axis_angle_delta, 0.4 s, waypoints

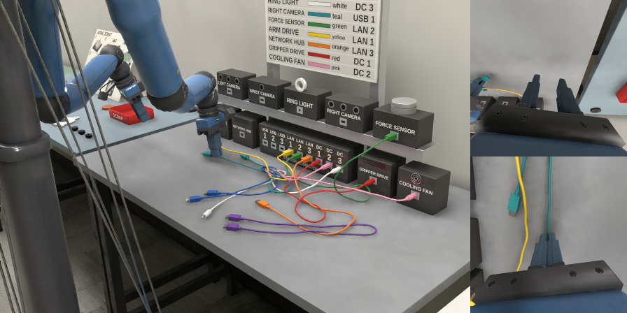R 489 62 28, 5 -13 -99, -93 -36 0, 4. L 391 328 116, 34 -8 -94, 23 97 0, 34. Base. Camera -462 -1209 654, 58 72 -38, 76 -64 -5

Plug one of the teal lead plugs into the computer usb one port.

right position: -0.4 0.8 -0.9; rotation: 0.52 -0.04 0.85 1.0; gripper: 0.0
left rotation: 0.60 -0.06 -0.80 0.1
base: 0.0 0.0 0.0
